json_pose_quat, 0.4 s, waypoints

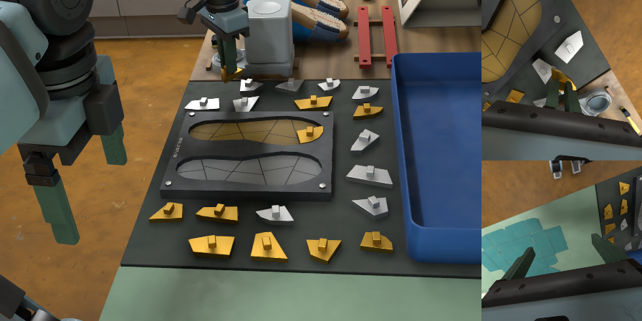R 424 -145 299, 0 0 -100, 0 100 0, 110. L 377 503 81, 0 0 -100, -68 73 0, 11. Base. Camera 715 -589 695, -23 77 -60, 97 23 -9
{"right": {"position": [0.424, -0.145, 0.299], "rotation": [0.000, 0.000, -1.000, 0.000], "gripper": 0.110}, "left": {"position": [0.377, 0.503, 0.081], "rotation": [0.000, -0.365, 0.931, 0.000], "gripper": 0.011}, "base": [0.000, 0.000, 0.000]}

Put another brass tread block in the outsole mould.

{"left": {"position": [0.434, 0.466, 0.083], "rotation": [-0.001, 0.026, 1.000, 0.000], "gripper": 0.000}}
